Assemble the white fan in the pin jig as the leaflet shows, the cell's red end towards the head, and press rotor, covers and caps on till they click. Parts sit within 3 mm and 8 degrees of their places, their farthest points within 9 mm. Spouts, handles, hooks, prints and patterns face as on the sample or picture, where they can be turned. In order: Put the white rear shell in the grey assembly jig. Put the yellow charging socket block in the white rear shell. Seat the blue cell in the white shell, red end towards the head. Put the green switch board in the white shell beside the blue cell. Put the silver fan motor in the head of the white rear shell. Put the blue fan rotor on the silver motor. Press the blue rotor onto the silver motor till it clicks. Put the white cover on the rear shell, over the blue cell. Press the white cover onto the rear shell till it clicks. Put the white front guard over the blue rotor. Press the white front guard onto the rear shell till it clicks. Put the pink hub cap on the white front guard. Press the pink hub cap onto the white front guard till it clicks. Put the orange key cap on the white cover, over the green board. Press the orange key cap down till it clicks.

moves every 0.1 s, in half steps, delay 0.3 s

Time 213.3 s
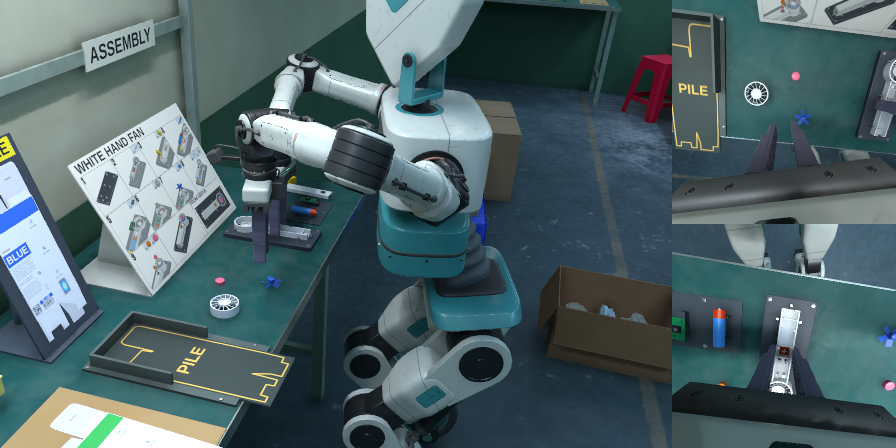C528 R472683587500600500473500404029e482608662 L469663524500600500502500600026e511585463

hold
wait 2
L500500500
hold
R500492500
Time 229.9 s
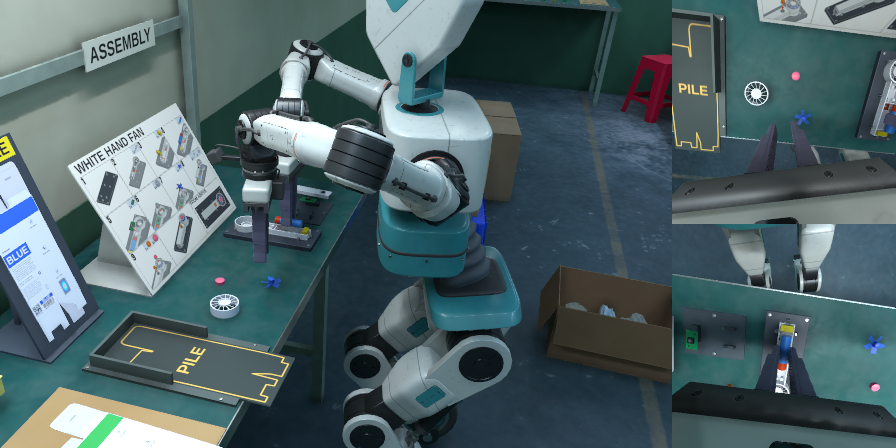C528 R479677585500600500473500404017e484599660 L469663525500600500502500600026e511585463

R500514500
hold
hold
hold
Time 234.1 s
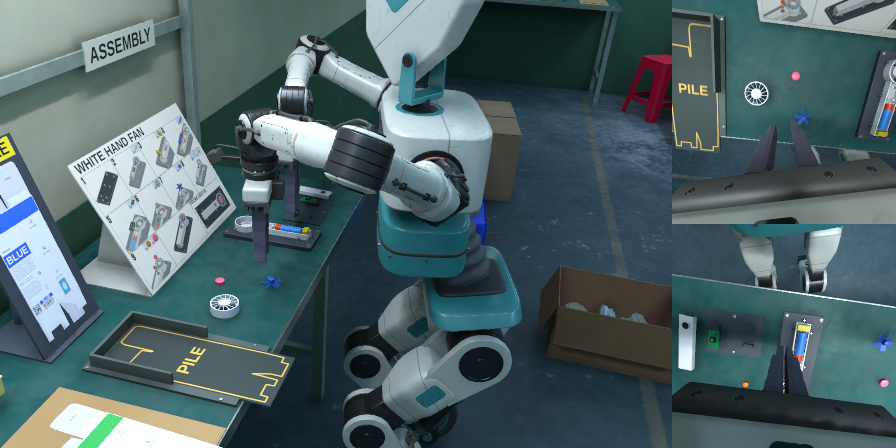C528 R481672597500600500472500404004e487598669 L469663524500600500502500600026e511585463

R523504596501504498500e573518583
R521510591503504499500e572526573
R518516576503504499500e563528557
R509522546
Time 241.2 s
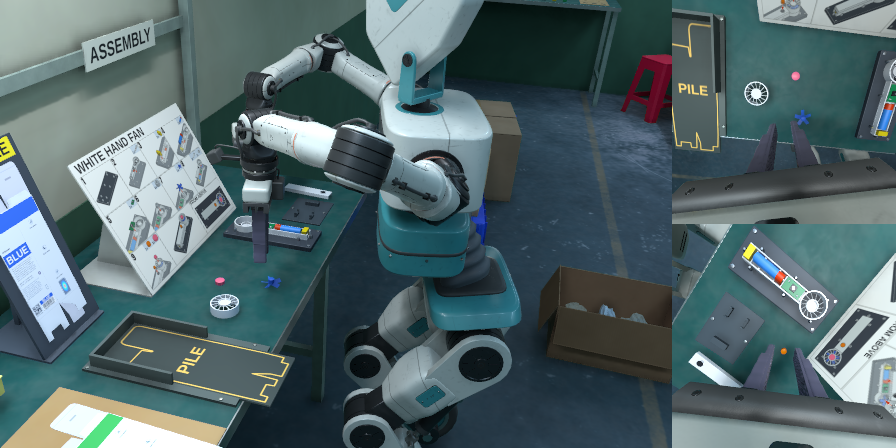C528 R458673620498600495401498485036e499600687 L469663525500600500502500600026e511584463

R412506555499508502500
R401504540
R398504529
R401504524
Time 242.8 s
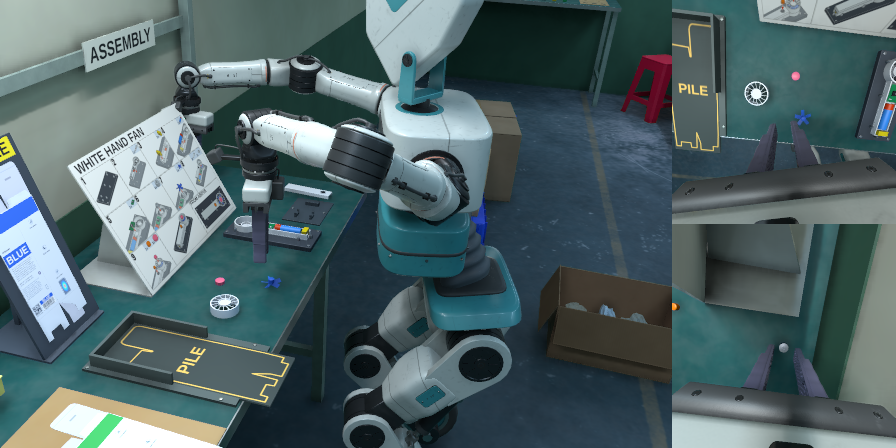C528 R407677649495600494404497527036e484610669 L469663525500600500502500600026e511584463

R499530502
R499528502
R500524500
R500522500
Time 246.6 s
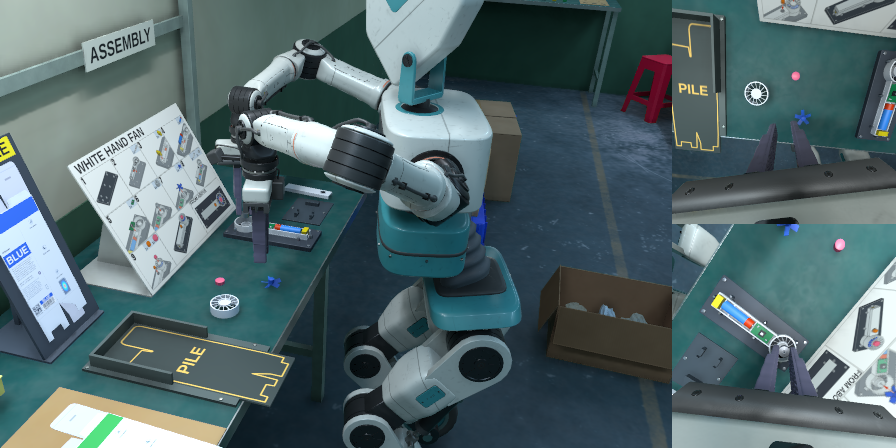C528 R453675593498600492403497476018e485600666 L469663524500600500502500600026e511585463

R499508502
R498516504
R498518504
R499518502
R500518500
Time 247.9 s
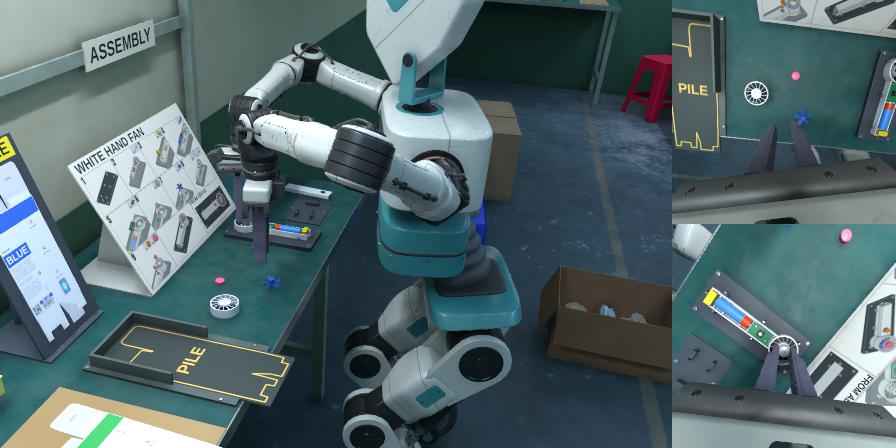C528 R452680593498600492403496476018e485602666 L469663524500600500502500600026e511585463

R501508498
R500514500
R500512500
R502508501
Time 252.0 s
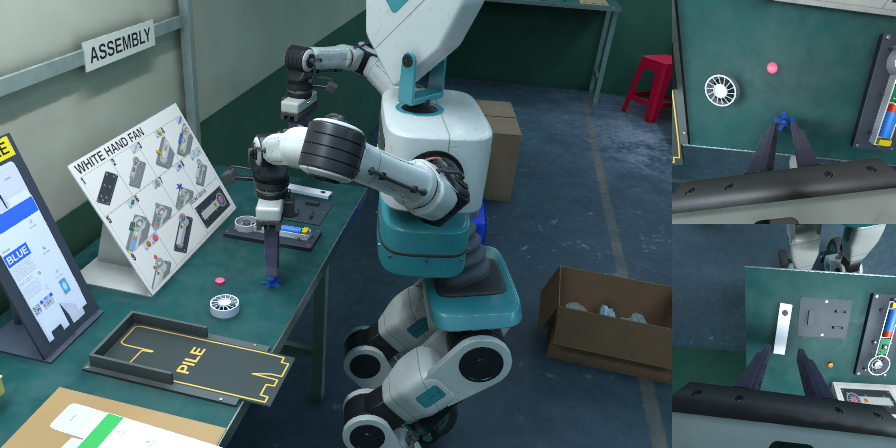C528 R482663649500600500465500406048e526609709 L473679536500600500502500600026e501585472

L499516502
L499508502
hold
hold
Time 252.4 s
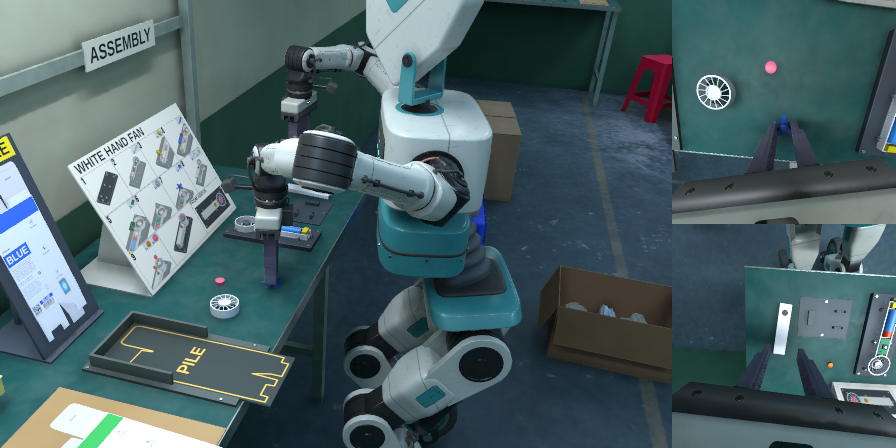C528 R482663649500600500465500406048e526609709 L473684536500600500502500600026e499590471

L500500500500500500484
hold
hold
hold
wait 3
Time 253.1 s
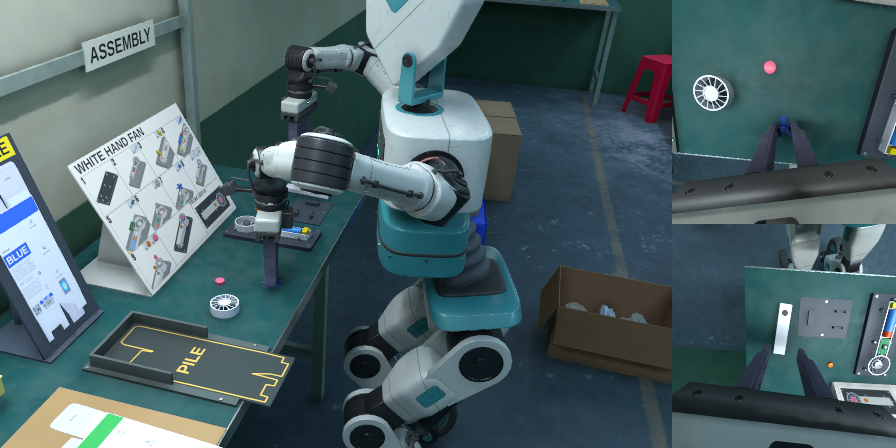C528 R482663649500600500465500406048e526609709 L473685537500600500502500600026e498590471

hold
L500500500500500500497
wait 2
L500486500
L499468502500502500500
L494442515500506500500
L488428535500512500500
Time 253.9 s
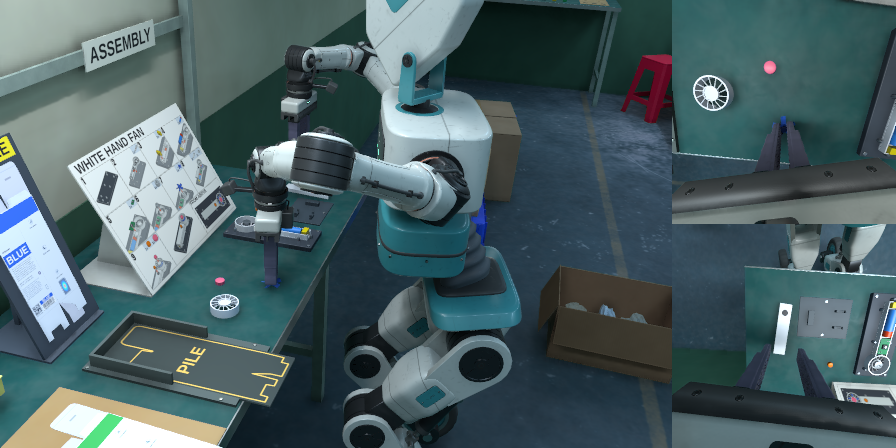C528 R482663649500600500465500406048e526609709 L473685537500600500502500600012e498590471

L479440564500518500500e477470556
L469460588500522500500e460474583
L464482601500526500500e451488594
L464494605500530500500e450504596
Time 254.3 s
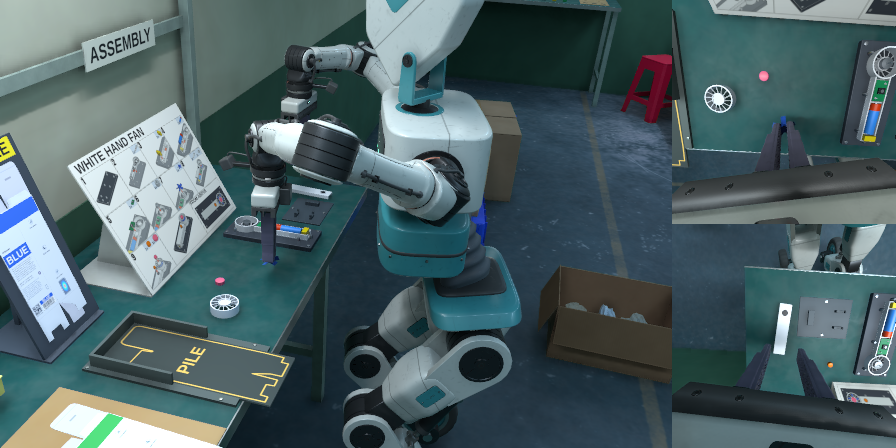C528 R482663649500600500465500406048e526609709 L471672542500600500509500600012e499586473

L464500605500530500500e457512597
L464502605502530501500e463516598
L464504605502528501500e470522598
L464506601502522501500e477526597
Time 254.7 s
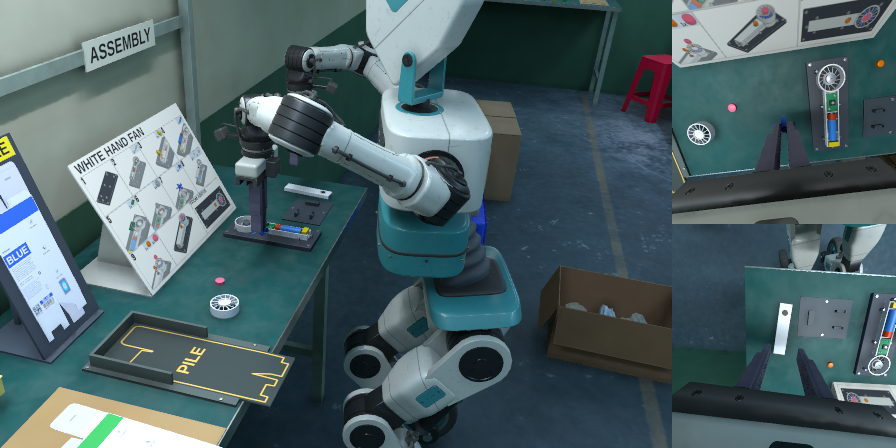C528 R482663649500600500465500406048e526609709 L463668564500600499529501596012e489583493

L469514583502516501500e485526583
L476522562501510503500
L485526533
L493524510
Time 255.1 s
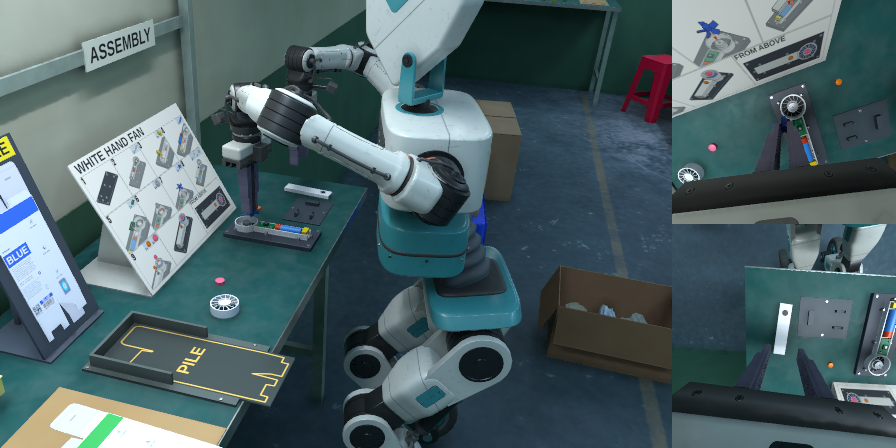C528 R482663649500600500465500406048e526609709 L455669587501600499547500588012e482588516

L498514499502500501500
hold
hold
hold
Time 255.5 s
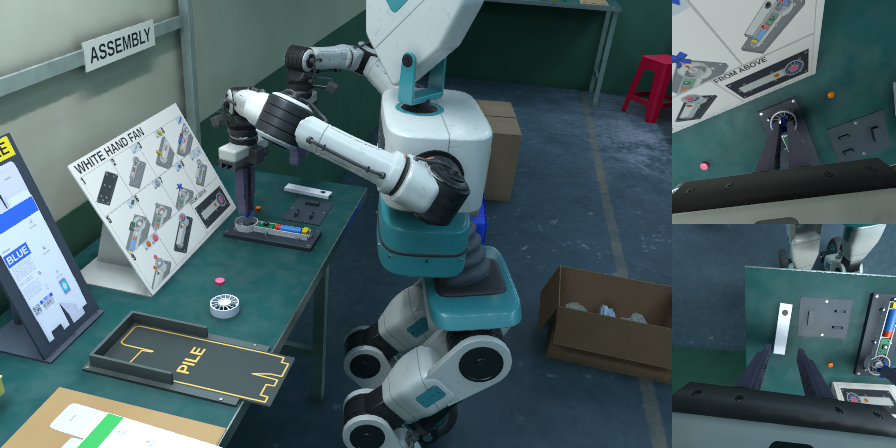C528 R482663649500600500465500406048e526609709 L453674593500600500549500587012e480593525

L498506499
L498512499
L500514500
L500514500
L501512498
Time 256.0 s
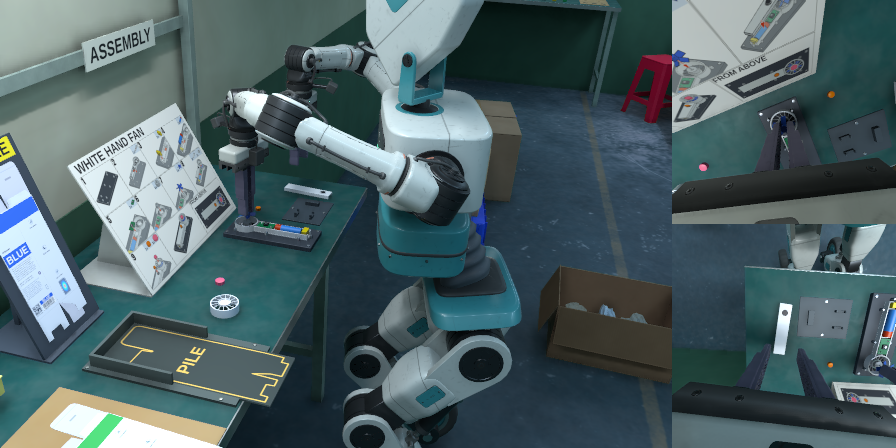C528 R482663649500600500465500406048e526609709 L453674593500600500550500587012e480593525

L501510498
L500506500
hold
hold
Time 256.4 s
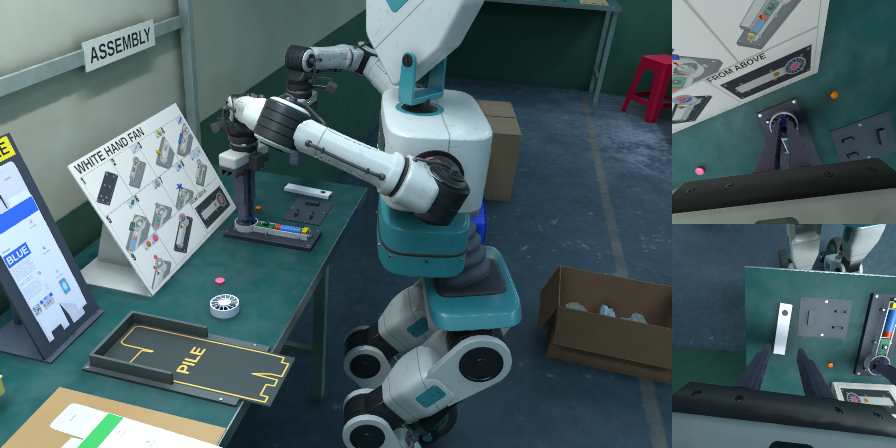C528 R482663649500600500465500406048e526609709 L453678593500600500550500587012e480595525

L500502500500500500508
hold
hold
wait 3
L500498500
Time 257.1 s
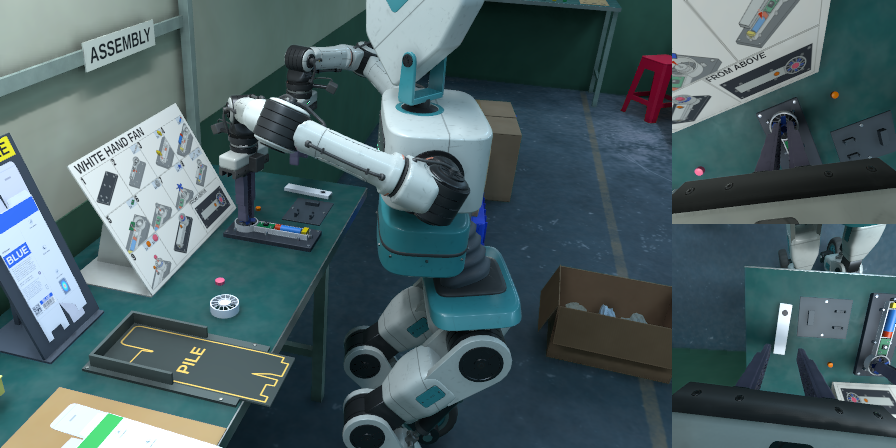C528 R482663649500600500465500406048e526609709 L453678593500600500550500587012e479595525

L500492500
L500486500
L500486500
L500490500
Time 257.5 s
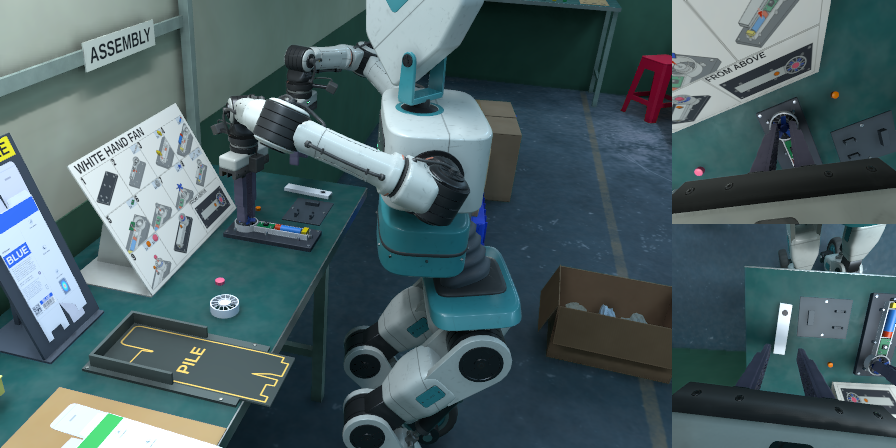C528 R482663649500600500465500406048e526609709 L453678593500600500550500587020e479595525

hold
L500498500
L500500500500500500480
hold
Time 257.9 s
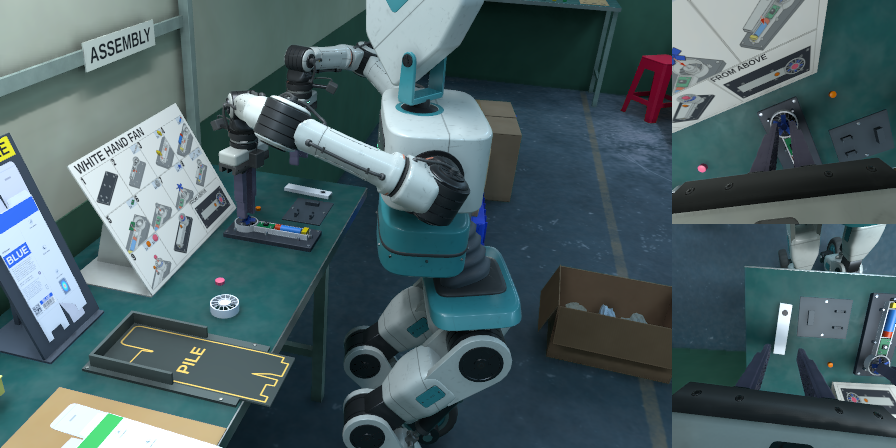C528 R482663649500600500465500406048e526609709 L453675593500600500550500587020e480594524

hold
L500500500
hold
hold
hold
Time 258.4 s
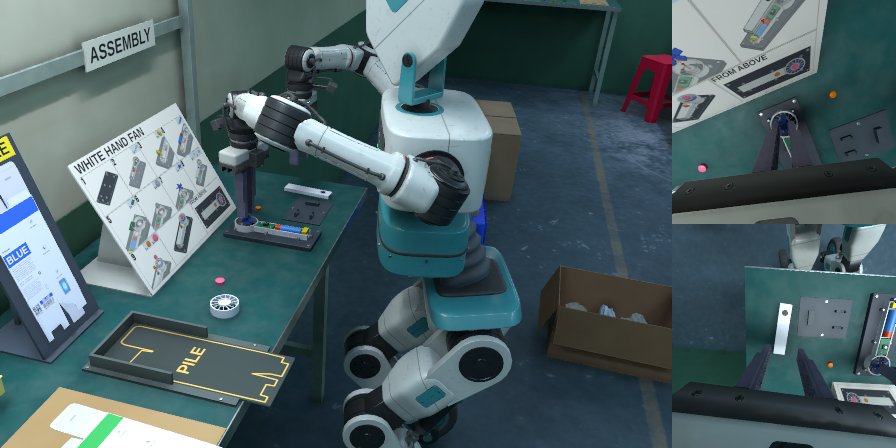C528 R482663649500600500465500406048e526609709 L453675593500600500549500587005e480594524

L500508500
L500516500
L500522500
L500532500e497508505
L500544500
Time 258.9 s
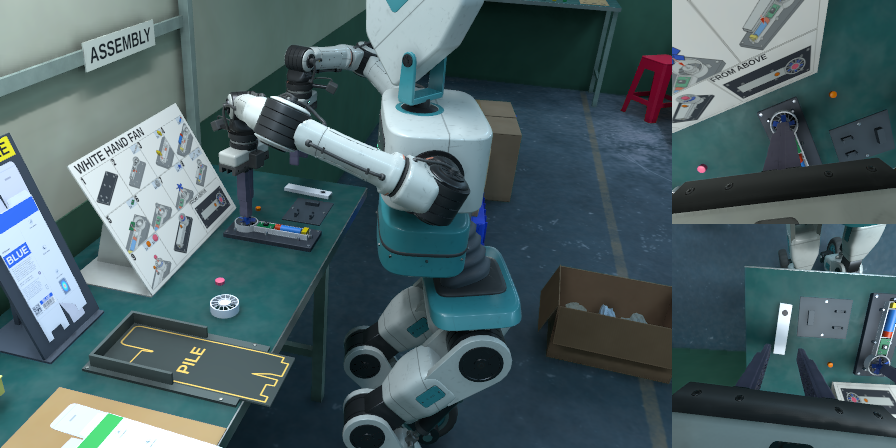C528 R482663649500600500465500406048e526609709 L453676593500600500550500587000e480594524

R497502501500500500500 L501552498
L501552498
hold
hold
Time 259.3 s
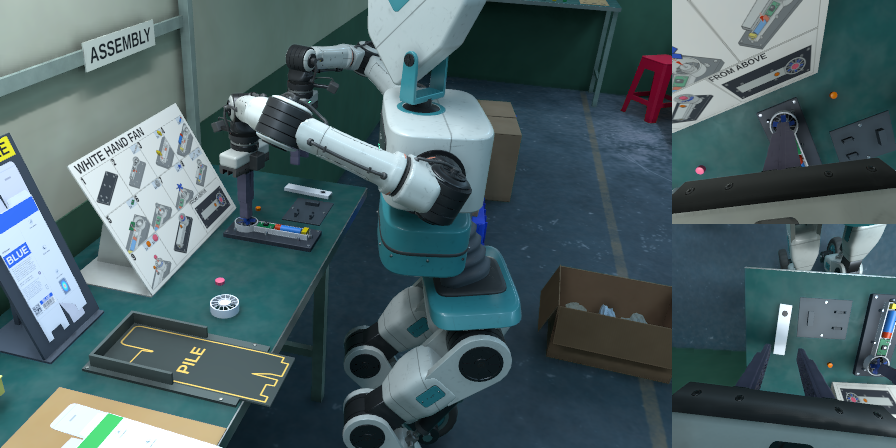C528 R482663649500600500465500406048e526608709 L453677593499600500549500587000e480594525

R504512500 L501538498
R513528500 L501522498
R525548500 L500486496
R533562497 L500452487500500500540
R523554499e516510509 L500436454502500501540e514460453
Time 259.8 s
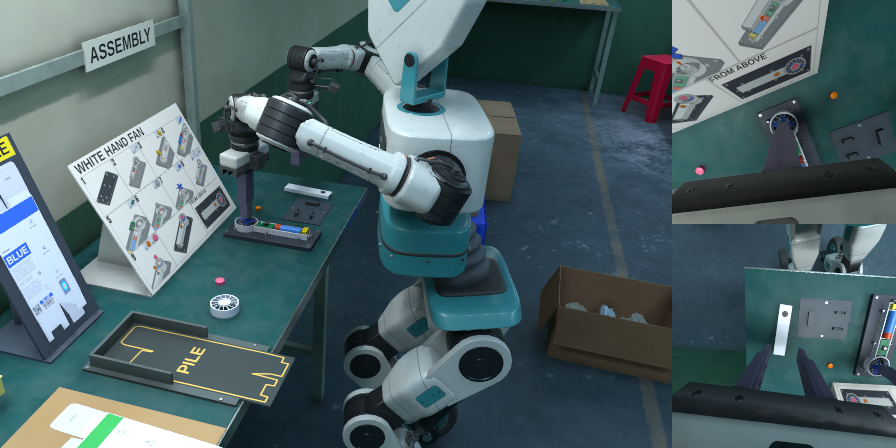C528 R483664649500600500465500406048e526609709 L453677593499600501549500587000e480594524

R507538499 L503450420500500500540e516462424
R498518499 L501474401500500500540e515478408
R500506500 L501488396500500500540e517490405
L501494396498500499530e523496408
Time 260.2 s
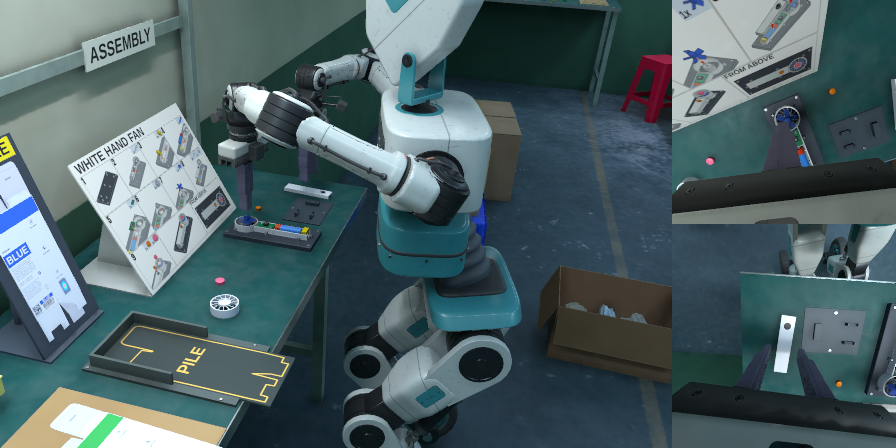C528 R488675649500600500465500406048e530613711 L453669588500600500550500587004e481590519

L502498394e525500411
L502498394e531504412
L502498394e537508415
L502498394e539512419
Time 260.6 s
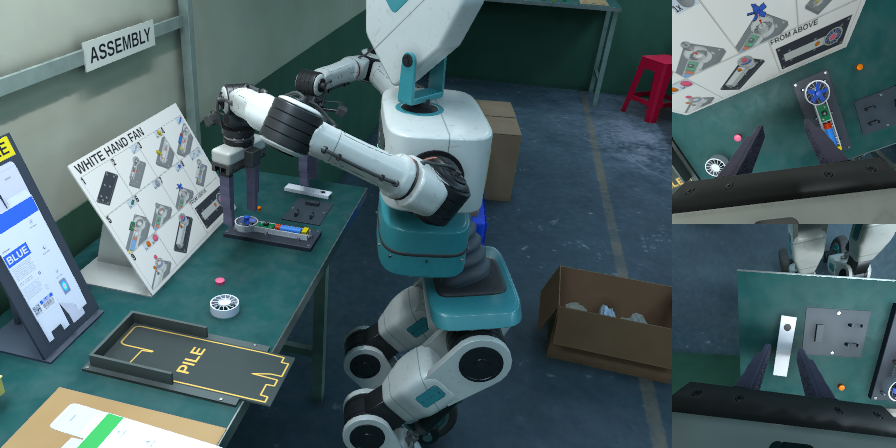C528 R488678649500600500465500406048e530614711 L453665566499600501549500587074e486586498

L500496395e544512424
L501498396e546516427
L501498396e548520433
L501498401e547522442
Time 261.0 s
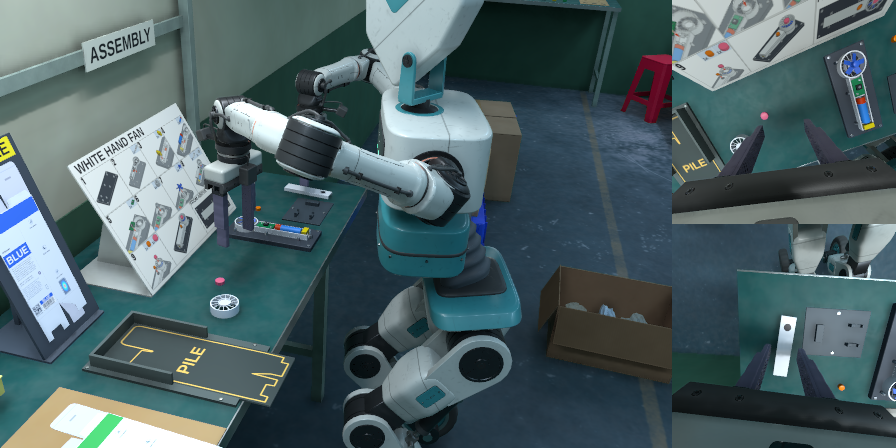C528 R488678649500600500465500406048e530613711 L454664542499600500549500587074e494588479

L502498412e544520451
R500500500 L500498436e531514467
L500498462
L501500482
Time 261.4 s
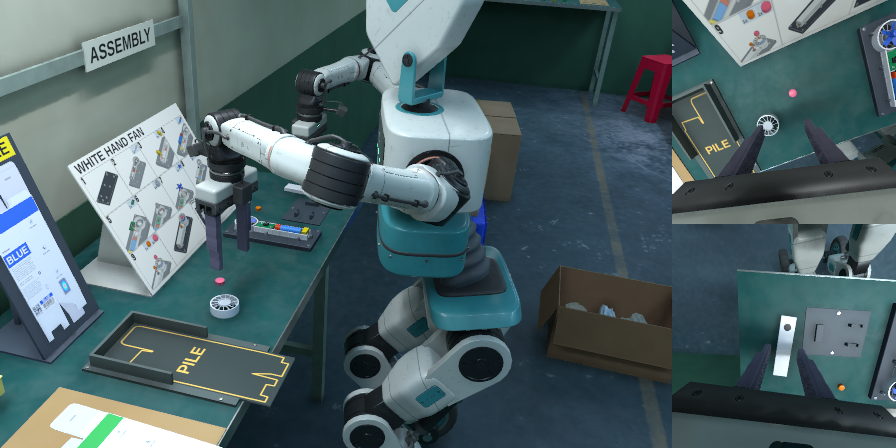C528 R488678649500600500465500406048e530614711 L454663520500600501549500587074e505593463

L499500493500500500500
hold
hold
R498510499
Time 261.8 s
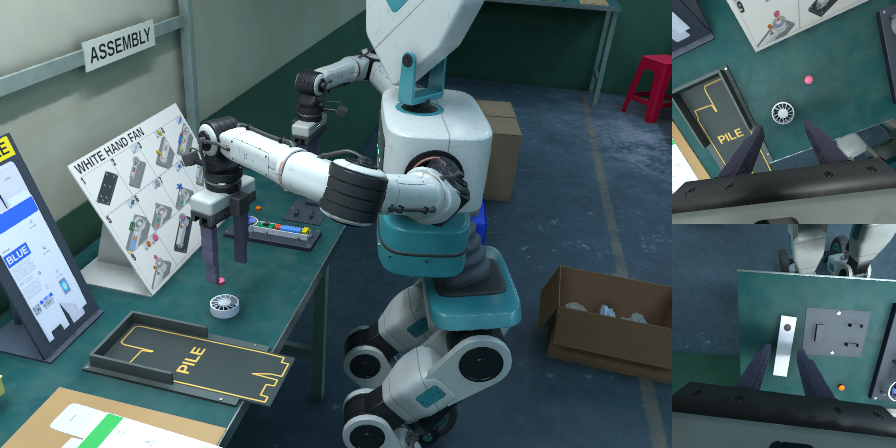C528 R488678649500600500465500406048e530613711 L455663510500600500549500587074e510595458

R498520499
R500524500
R500526500
R500524500
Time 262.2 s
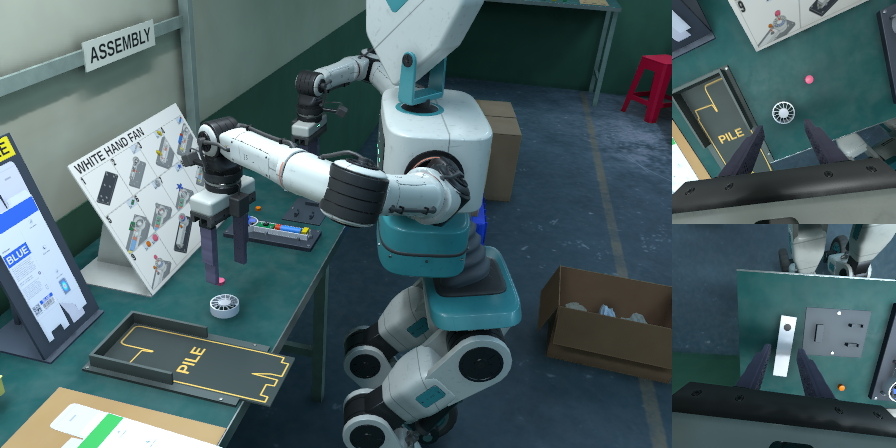C528 R488679649500600500465500406048e530614711 L454663509500600500550500587074e510595458

R500520500
hold
hold
R500500500
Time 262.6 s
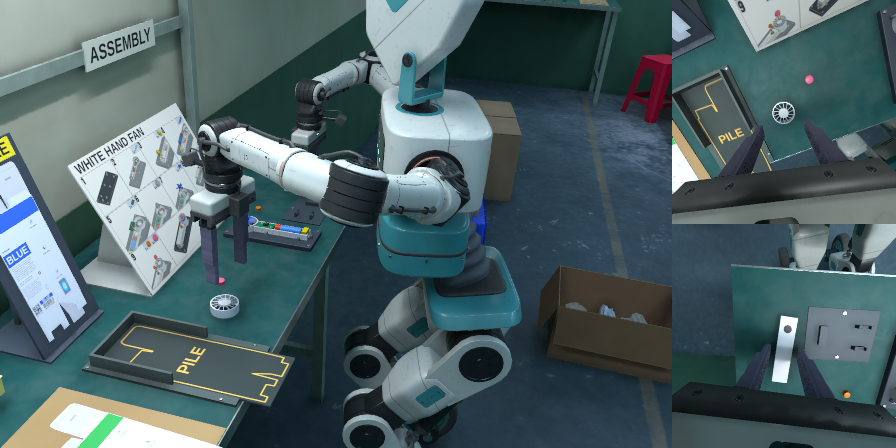C528 R488684649500600500465500406048e530615711 L454663509500600500550500587074e510595458

R500500500500500500476
hold
hold
hold
hold
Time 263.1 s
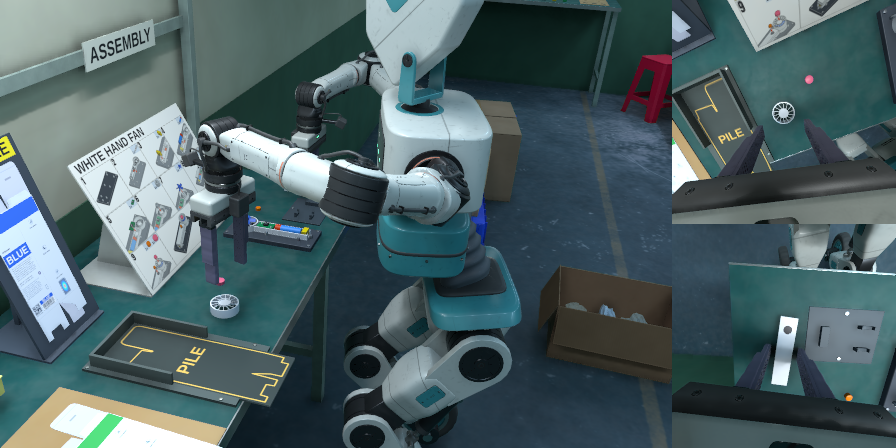C528 R488685649500600500465500406048e530616711 L454663509500600500550500587074e510595458

hold
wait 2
R500488500
R498472499500498500500
R498454492502480501500
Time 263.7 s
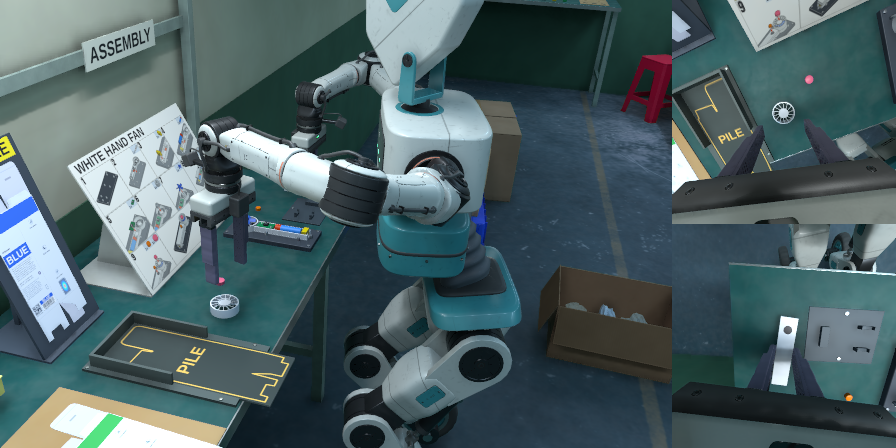C528 R488685649500600500465500406029e530616711 L454663509500600500550500587074e510595458

R497444480502458501500
R493448462503436499500
R489460449504422497500e440462468
R487474443503416499500e440466463
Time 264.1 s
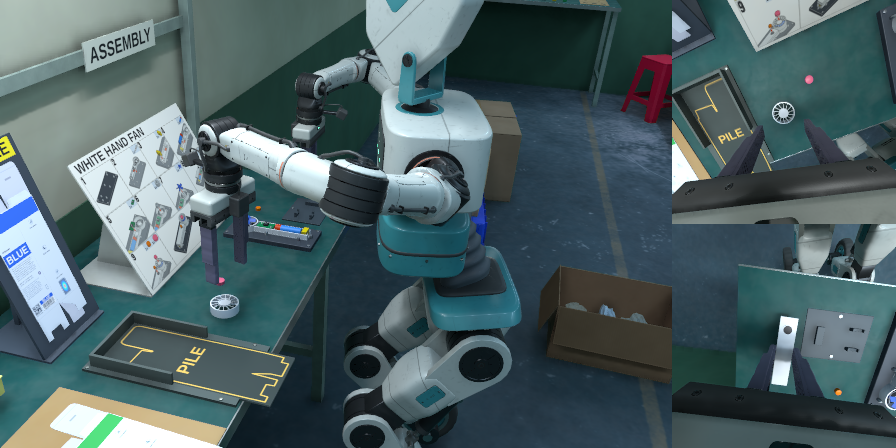C528 R488678647499600500475500403029e529614711 L454663509500600500550500587074e510595458

R488486446502416501500e447476464
R489494449502416501500
R488498450502414501500
R488500450501414503500 L500502500
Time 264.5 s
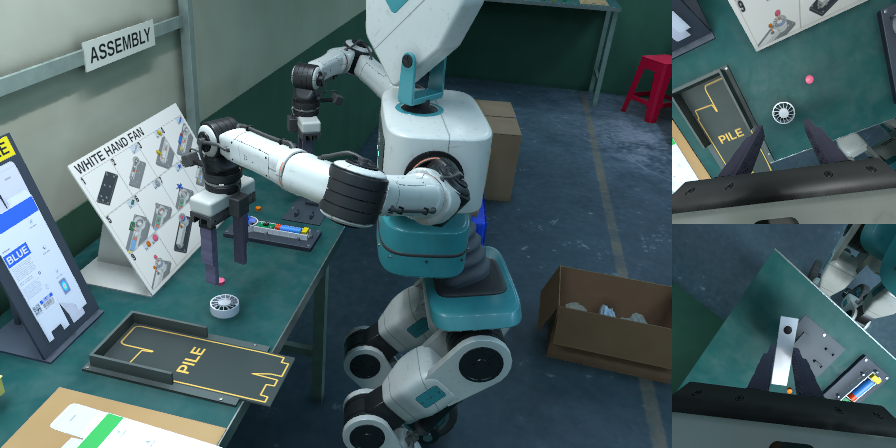C528 R486670636499600503534503406029e518607704 L454663509500600500550500587074e510595458

R489500453501416503500
R489500453503416504500e466494470
R489500453500414504500e471494469
R490500451500414504500e473500474
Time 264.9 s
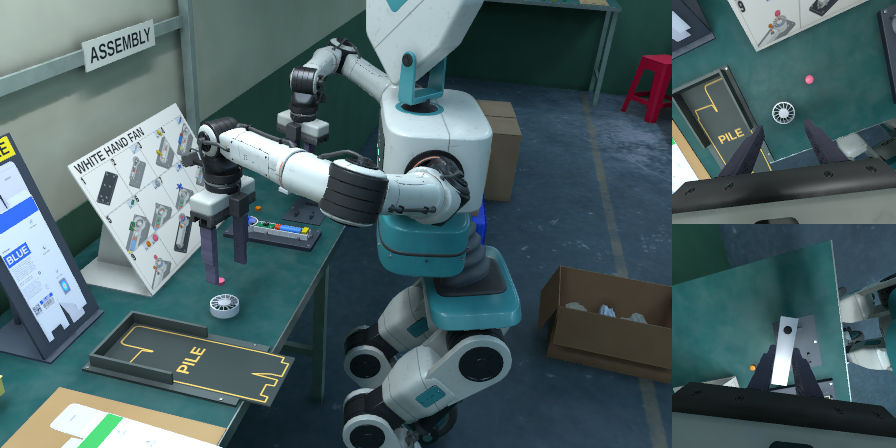C528 R483669625496600503584505446029e507604697 L454663509500600500550500587074e510595458

R491500450498416504500e472506471
R489500449498416504500e474506472
R490500447498414504500
R489502444498414504500
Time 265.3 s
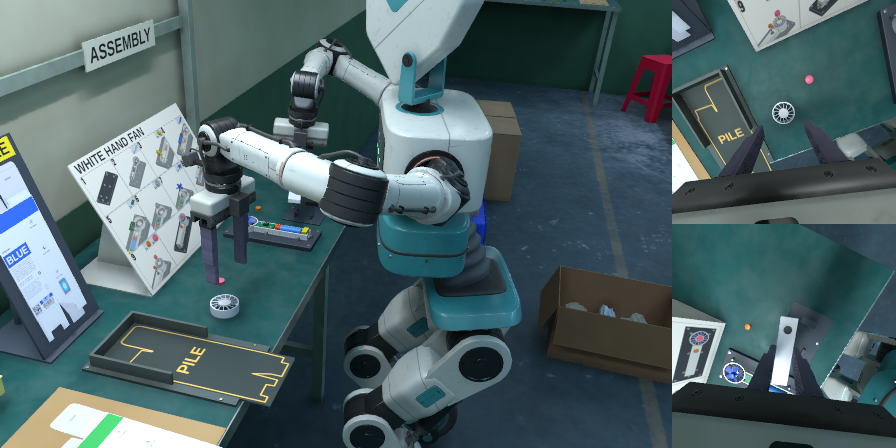C528 R481669615492600500599508509029e500604690 L454663509500600500550500587074e510595458

R489502440498416504500
R488504434497418501500
R489508433497424501500
R490514442499444502500e473506454
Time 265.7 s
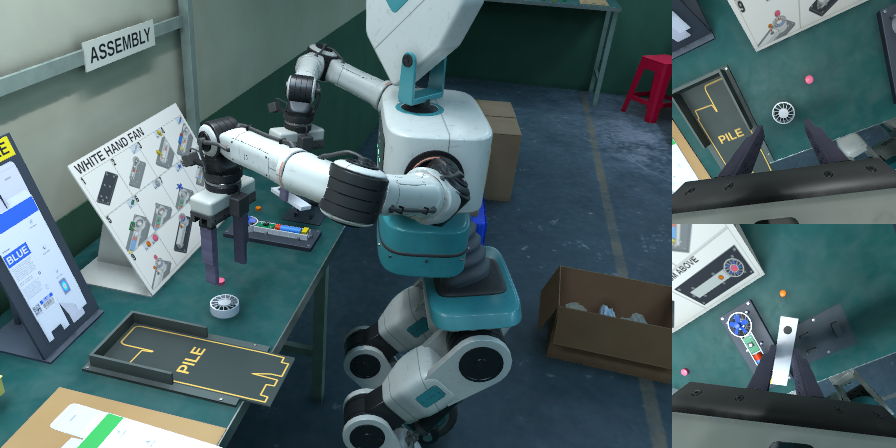C528 R478670602492599493573511567029e493606683 L454663509500600500550500587074e510595458

R493520458499464502500
R496522478500482500500
R498520495
R500512500
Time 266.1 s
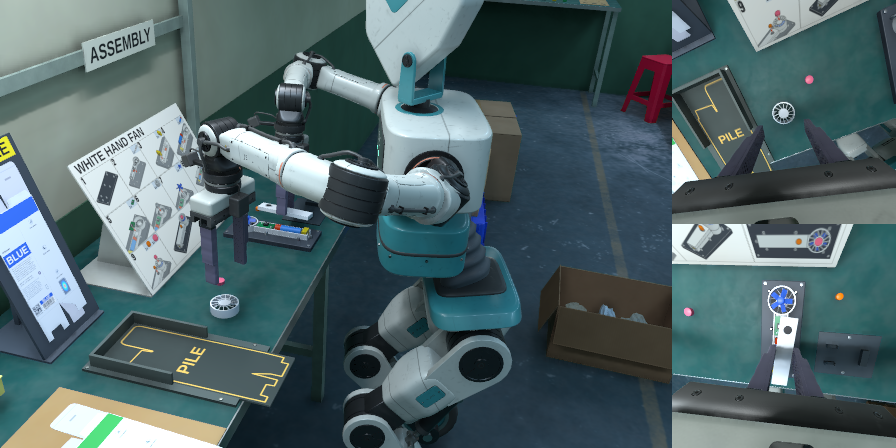C528 R476672589496599489532511594029e486609672 L454663509500600500550500587074e510595458

hold
hold
hold
R502506501500498500500
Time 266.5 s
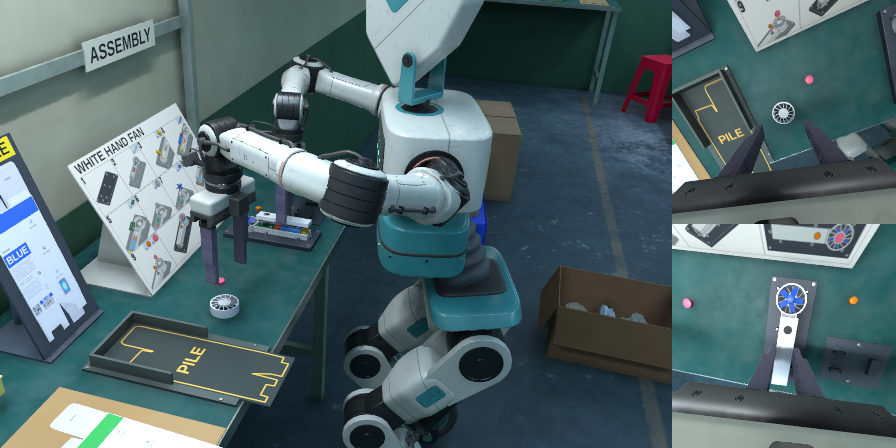C528 R476675587497599489527512595029e484611669 L454663509500600500550500587074e510595458

R504512502
R504512502
R500508500
R497506496
R498502492
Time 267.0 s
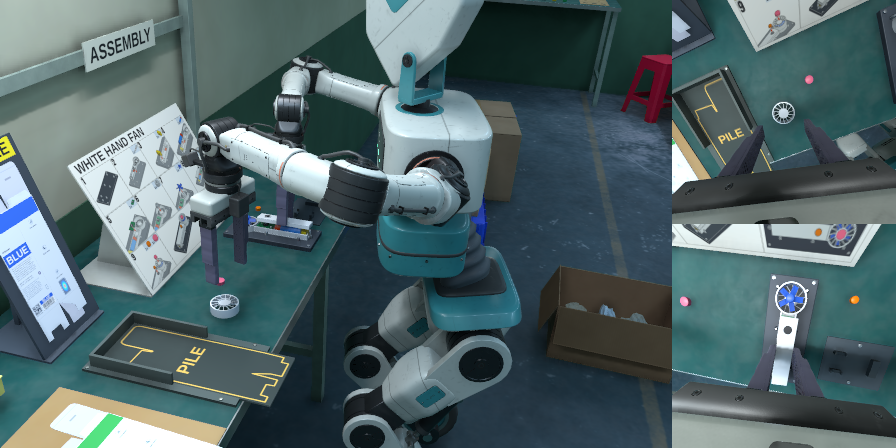C528 R476677587497599489527511596029e484611670 L454663509500600500550500587074e510595458

R498502495505500498500
R498502499514500496500
R499502502515500497500
R499502502513500498500
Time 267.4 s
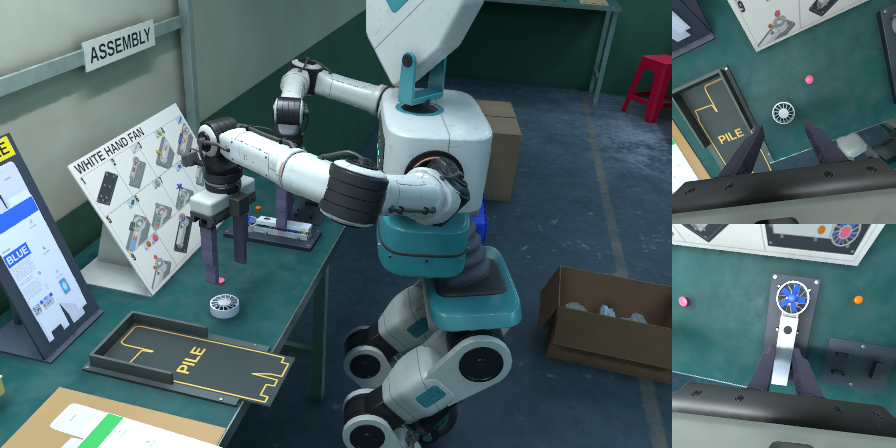C528 R476678586497599490527511596029e484612669 L454663509500600500550500587074e510595458

R498506504508500498500
R498510504
hold
R499510502
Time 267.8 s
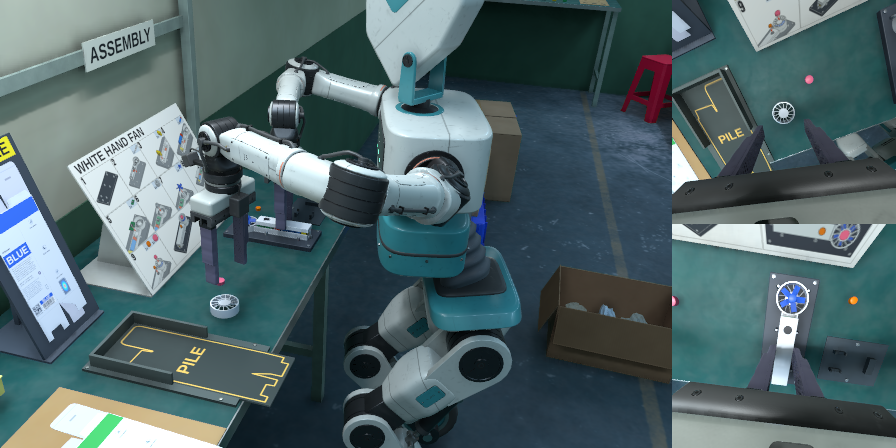C528 R476678586500600499527501596029e482610663 L454663509500600500550500587074e510595458

hold
hold
hold
R500498504506500501500
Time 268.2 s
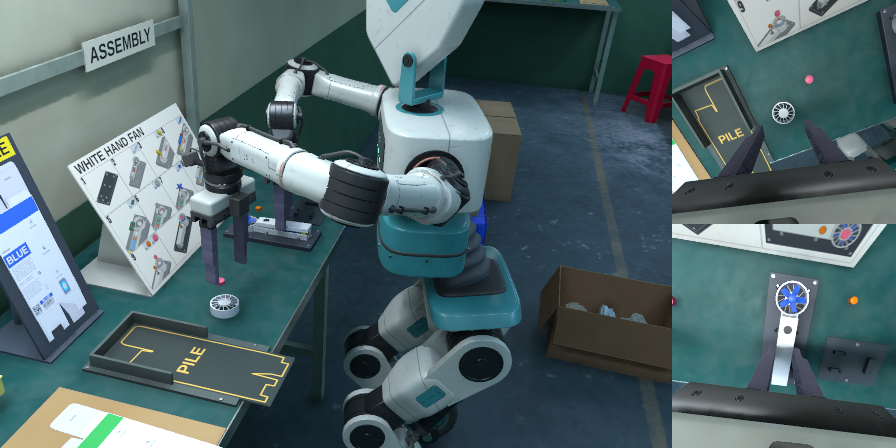C528 R476679586501600499527500596029e481611662 L454663509500600500550500587074e510595458

R500490504509500500500
R500488500514500499500
R502490496515500497500
R500496496511500497500
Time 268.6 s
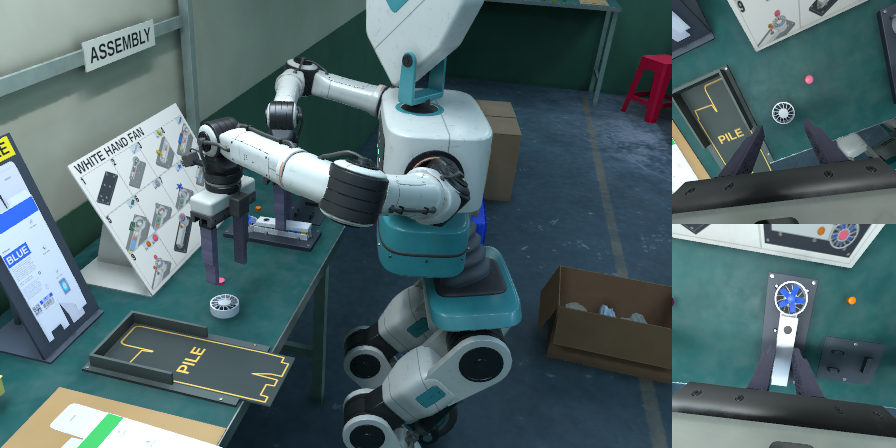C528 R476678587501600502527498596029e481610661 L454663509500600500550500587074e510595458

R501502498505500498500
R500506500
R500508500
R500506504
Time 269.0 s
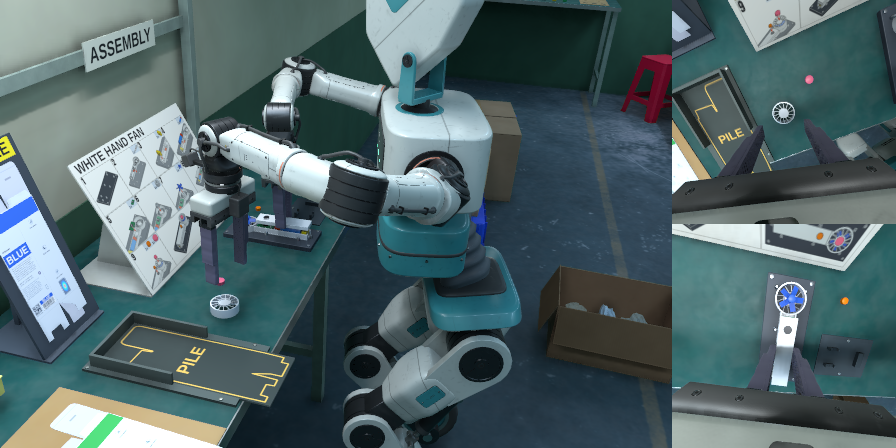C528 R476677586503599511527488596029e480608654 L454663509500600500550500587074e510595458

R501502507
R502502505493500501500
R500504504487500502500
R500504504486500504500
